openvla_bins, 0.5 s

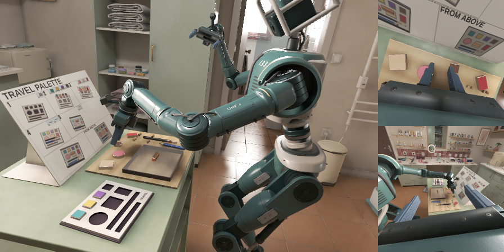R 62 -393 1134, -38 53 -76, -89 -44 13, 110. L -273 50 918, -41 84 36, 8 -36 93, 34. Base. Camera 460, 8 -93 -37

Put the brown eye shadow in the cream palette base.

128 128 128 128 128 128 255 125 119 156 129 125 127 79 128 128 128
